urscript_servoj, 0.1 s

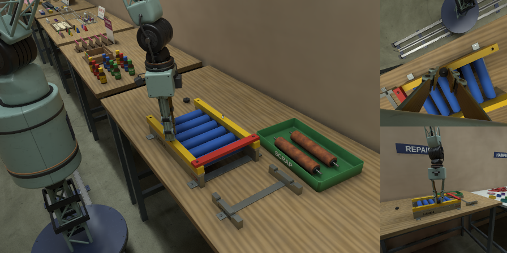R joints 48 36 129 0 15 165, 421 -430 111, 0 0 -100, 54 84 0, 28. Torso joints 244. Base. Camera 71 -1301 715, 37 76 -54, 86 -49 -10
servoj([0.8336, 0.6265, 2.2550, 0.0016, 0.2610, 2.8819])
rq_move(214)
set_torso([0.244])
set_base([0.000, 0.000, 0.0000])

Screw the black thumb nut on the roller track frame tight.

servoj([0.8336, 0.6265, 2.2550, 0.0010, 0.2610, 2.8563])
rq_move(193)
set_base([0.000, 0.000, -0.0001])
